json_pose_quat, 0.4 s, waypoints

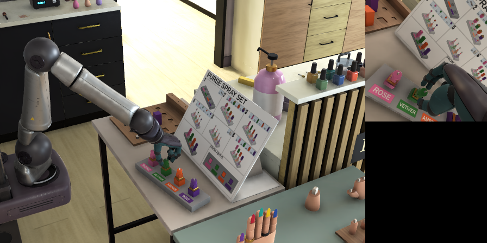R 471 -139 84, -1 0 -100, 97 25 -1, 27, tips 15 26 124, 24 68 126, 6 68 125, -10 41 67, -21 39 60. Base. Camera -84 -1344 1033, 39 76 -51, 89 -45 1
{"arm": {"position": [0.471, -0.139, 0.084], "rotation": [0.004, -0.612, -0.791, 0.003], "gripper": 0.027, "thumb": [0.015, 0.026, 0.124], "index": [0.024, 0.068, 0.126], "middle": [0.006, 0.068, 0.125], "ring": [-0.010, 0.041, 0.067], "little": [-0.021, 0.039, 0.060]}, "base": [0.000, 0.000, 0.000]}

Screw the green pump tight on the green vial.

{"arm": {"position": [0.472, -0.141, 0.085], "rotation": [0.000, -0.464, -0.886, -0.001], "ring": [-0.010, 0.041, 0.066]}}
